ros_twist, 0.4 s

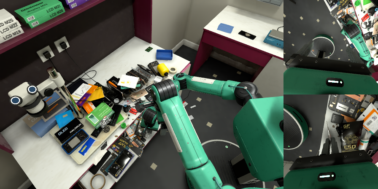R 599 -230 31, 0 0 -100, 93 -36 0, 7. L 569 -101 424, 0 0 -100, 0 -100 0, 110. Camera 663 243 1089, -3 -60 -80, -100 9 -3

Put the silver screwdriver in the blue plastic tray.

right_twist: {linear: {x: -0.011, y: -0.053, z: 0.202}, angular: {x: 0.00, y: 0.00, z: -0.11}}
right_gripper: {position: 0.000}
left_twist: {linear: {x: 0.000, y: 0.000, z: 0.000}, angular: {x: 0.00, y: 0.00, z: 0.00}}
left_gripper: {position: 0.110}
